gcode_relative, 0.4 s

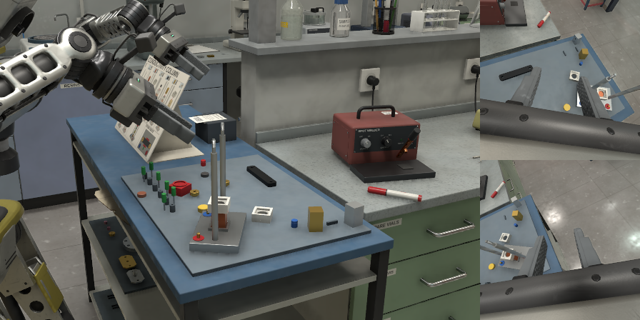R 460 -243 342, 77 14 -62, 17 -98 0, 41. L 459 241 343, 78 -13 -62, -17 -98 -1, 54. Base. Camera 543 -1104 607, 1 94 -34, 100 -1 0

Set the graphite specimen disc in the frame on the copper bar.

T1 G91 G1 X0.5 Y0.8 Z-0.1
T2 G91 G1 X-0.3 Y0.4 Z0.1
M100 (base) 0.0 0.0 10.8
